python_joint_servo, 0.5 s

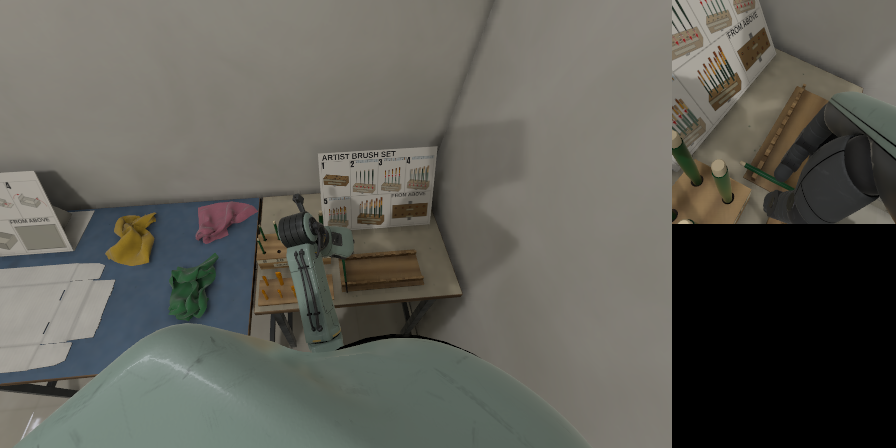R joints -56 7 116 -29 -108 93, 414 346 942, 6 37 -93, 74 -64 -21, 4, tips 20 40 149, 21 73 151, 8 52 89, -13 48 79. Torso joints 707. Base. Head 40 54. Camera 86 46 1677, 45 37 -81, 64 -77 0
arm.servo_j([-0.983, 0.117, 2.025, -0.500, -1.881, 1.620])
arm.gripper.move(0.004)
arm.move_thumb(0.020, 0.040, 0.149)
arm.move_index(0.021, 0.073, 0.151)
arm.move_middle(0.008, 0.052, 0.089)
arm.move_ring(-0.013, 0.048, 0.079)
torso.move(0.707)
base.move(0.000, 0.000, 0.000)
head.move(0.692, 0.951)

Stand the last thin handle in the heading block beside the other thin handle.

arm.servo_j([-0.855, 0.283, 1.683, -0.397, -1.971, 1.421])
arm.gripper.move(0.003)
arm.move_thumb(0.019, 0.040, 0.149)
arm.move_index(0.021, 0.073, 0.150)
arm.move_ring(-0.013, 0.049, 0.079)
head.move(0.690, 0.951)
